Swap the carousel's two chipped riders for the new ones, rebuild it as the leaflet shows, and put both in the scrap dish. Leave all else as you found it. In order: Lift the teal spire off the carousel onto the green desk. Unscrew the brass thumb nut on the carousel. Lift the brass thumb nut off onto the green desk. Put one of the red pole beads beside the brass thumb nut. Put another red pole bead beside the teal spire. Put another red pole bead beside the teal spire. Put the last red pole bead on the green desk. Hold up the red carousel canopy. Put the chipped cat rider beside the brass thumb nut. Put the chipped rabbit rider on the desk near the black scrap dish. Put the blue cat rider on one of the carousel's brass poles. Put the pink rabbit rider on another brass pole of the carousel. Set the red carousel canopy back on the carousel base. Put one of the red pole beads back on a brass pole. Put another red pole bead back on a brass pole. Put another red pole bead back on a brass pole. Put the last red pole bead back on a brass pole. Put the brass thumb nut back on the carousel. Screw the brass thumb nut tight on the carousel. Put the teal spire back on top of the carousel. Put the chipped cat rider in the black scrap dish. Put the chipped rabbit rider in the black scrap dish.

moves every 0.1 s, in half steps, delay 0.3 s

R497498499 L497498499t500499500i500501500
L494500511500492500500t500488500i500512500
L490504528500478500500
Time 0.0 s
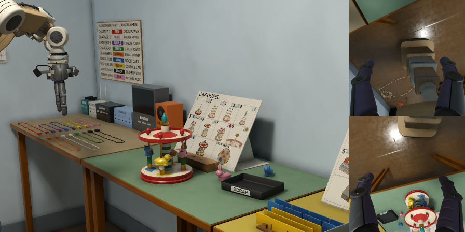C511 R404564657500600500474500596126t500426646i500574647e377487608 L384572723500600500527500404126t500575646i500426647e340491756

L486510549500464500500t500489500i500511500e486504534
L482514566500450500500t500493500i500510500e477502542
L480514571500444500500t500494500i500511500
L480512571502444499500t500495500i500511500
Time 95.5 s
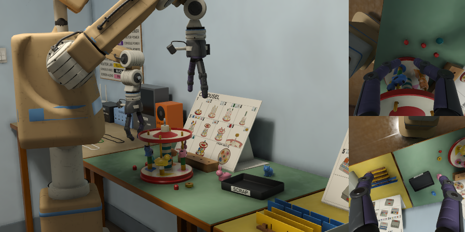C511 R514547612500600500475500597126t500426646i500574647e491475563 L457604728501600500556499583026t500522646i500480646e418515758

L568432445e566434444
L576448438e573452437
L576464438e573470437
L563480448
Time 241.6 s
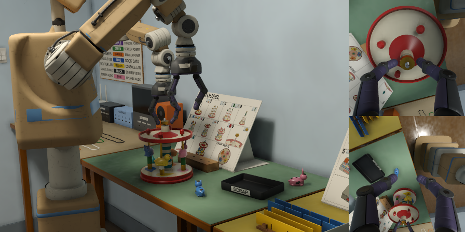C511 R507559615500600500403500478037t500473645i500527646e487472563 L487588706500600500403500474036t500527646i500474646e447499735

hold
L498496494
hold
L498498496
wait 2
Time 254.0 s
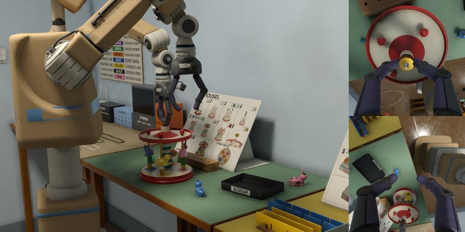C511 R507559615500600500403500478037t500473645i500527646e487472563 L487589706500600500528500404021t500518646i500480646e447493732

L497496497500584500500
L497496499498548501500
hold
hold
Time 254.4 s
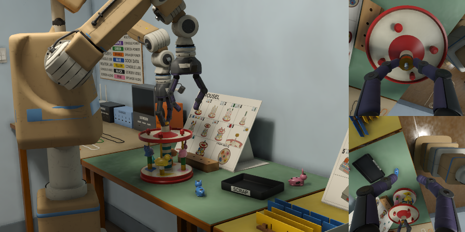C511 R507559615500600500403500478037t500473645i500527646e487472563 L487589705500600500449500414021t500518646i500480646e447493732

Lt500479491i500531485
Lt500490497i500515495
Lt500501500i500499500
Lt500502500i500497500
Lt500504500i500496500
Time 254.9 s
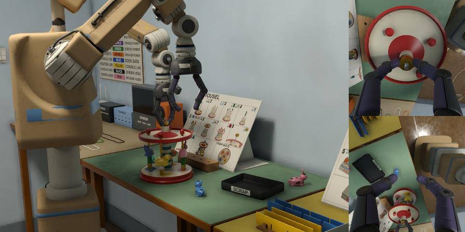C511 R507559615500600500403500478037t500473645i500527646e487472563 L487588706500600500432500427022t500519646i500480646e446492732

Lt500506500i500495500
Lt500506500
Lt500503500i500498500
L498496496
L498496496502468499500
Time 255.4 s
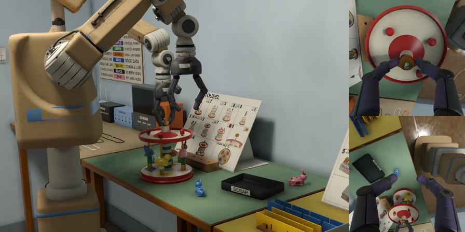C511 R507559615500600500403500478037t500473645i500527646e487472563 L487588706500600500432500427033t500525646i500475647e446492732

L498496496502422499500
L497498497500398500500
L497498499500394500500
L499498498499392498500
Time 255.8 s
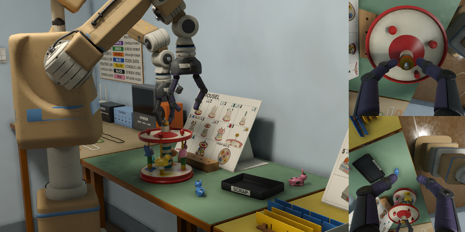C511 R507559615500600500403500478037t500473645i500527646e487472563 L487588706500600500447500415036t500526646i500474647e447492732

L498498496500392500500
L497496497500392500500
L497496499502392499500e504510500
L499498498502392499500
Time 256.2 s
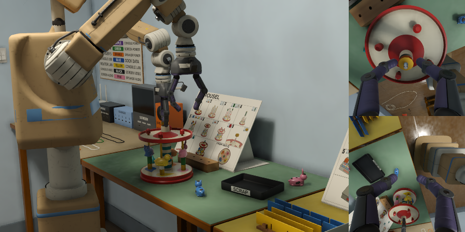C511 R507559615500600500403500478037t500473645i500527646e487472563 L487588705500600499535499406036t500526646i500474647e447497734

L498498496500392500500e505502496
L497498497500390500500e502496495
L497496497500390500500
L499496498500392500500e503500497
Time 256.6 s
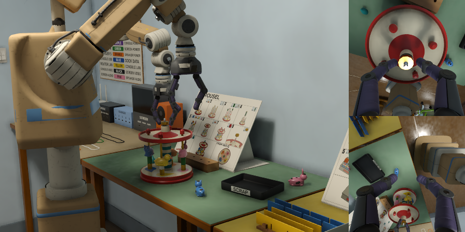C511 R507559615500600500403500478037t500473645i500527646e487472563 L487588706500600500593500462036t500526646i500474647e447499735

L499496498500392500500e504496494
L498496496500392500500
L497498497500392500500e503506501
L497498499500392500500e503498497
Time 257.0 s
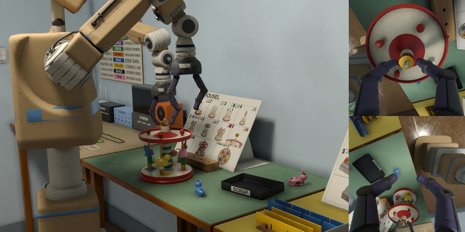C511 R506559615500600500403500478037t500473645i500527646e487472563 L487588706500600500594500534036t500526646i500474647e447498735

L499496498500390500500
L498498496500390500500e505502496
L497498497500390500500e502494495
L497496497500392500500
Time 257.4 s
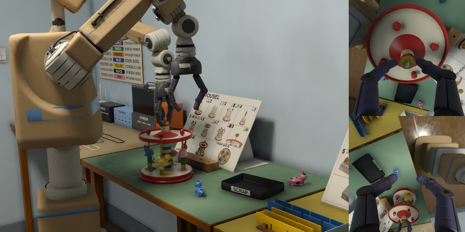C511 R507559615500600500403500478037t500473645i500527646e487472563 L487588706500600500529500596036t500526646i500474647e447499735

L497496499500392500500
L499498498500390500500e503498497
L499498498500390500500
L497496497500392500500e502502499
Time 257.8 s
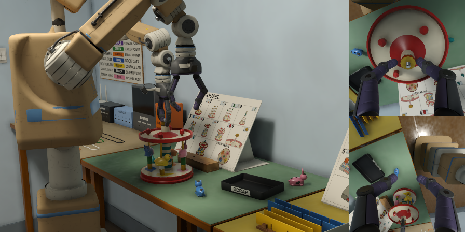C511 R507559615500600500403500478037t500473645i500527646e487472563 L487588705500600500459500591036t500526646i500474647e447499735

L497498497500392500500e502494495
L499496498500392500500
L499496498500392500500e503506501
L497498499500422500500
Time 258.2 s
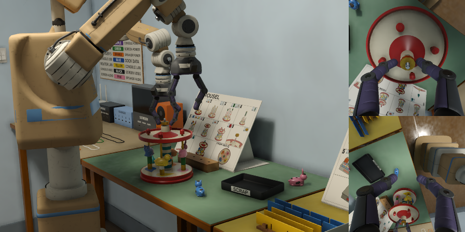C511 R507559615500600500403500478037t500473645i500527646e487472563 L487588706500600500405500531036t500526646i500474647e447499735

L497498497502468499500
hold
L497496497500500500500
Lt500497500i500503500
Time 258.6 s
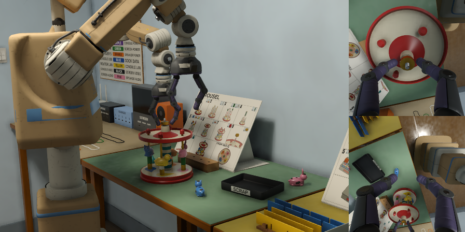C511 R507559615500600500403500478037t500473645i500527646e487472563 L487588706500600500406500467036t500526646i500474647e447499735

Lt500494500i500505500
Li500505500
Lt500494500i500505500
Lt500499500i500505500
Lt500497499i500502499
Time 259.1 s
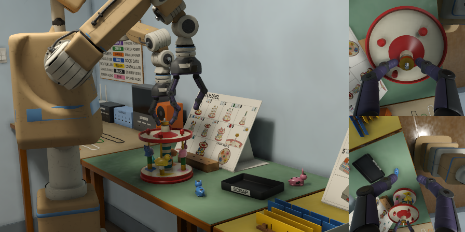C511 R507559615500600500403500478037t500473645i500527646e487472563 L487588706500600500406500466031t500524646i500476647e447499735

Lt500488495i500515494
Lt500479491i500527487
L499496498t500475488i500533483
L499496498500534500500t500476489
L499496498499578498500i500532484
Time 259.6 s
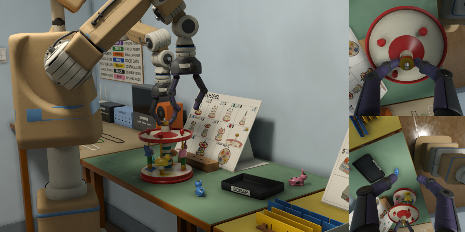C511 R507559615500600500403500478037t500473645i500527646e487472563 L487588706500600500406500466024t500521646i500480646e447499735

L499496498499604498500e501484491
L499496498500610500500
L501494497502612499500
L501496497500612500500
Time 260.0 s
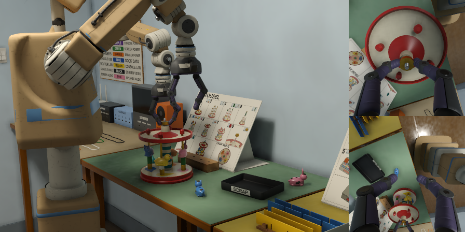C511 R506559615500600500403500478037t500473645i500527646e487472563 L487589706500600500400500494022t500519646i500481646e447499735

L501496497500610500500
L501494497499608498500e502484488
L502496495499608498500
L502496495500612500500e505500496
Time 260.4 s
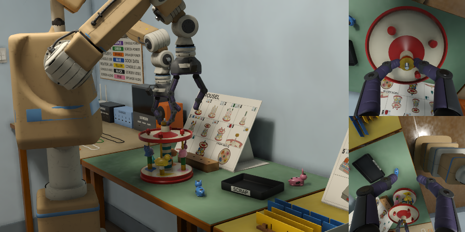C511 R506559615500600500403500478037t500473645i500527646e487472563 L487589706499600500436500577021t500519646i500481646e447495733

L502494495500612500500
L502496495499612498500e502502499
L501496493499612498500
L501494493499610498500
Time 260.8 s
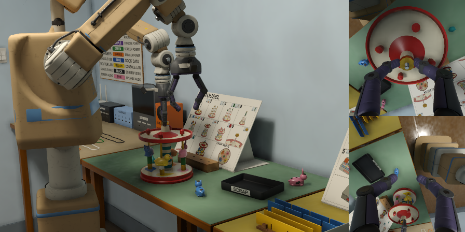C511 R506559615500600500403500478037t500473645i500527646e487472563 L487589706500600500502500600021t500519646i500481646e447494732

L501496493500612500500e504504498
L501496493500610500500
L501496493499610498500
L499496492499612498500e503506501
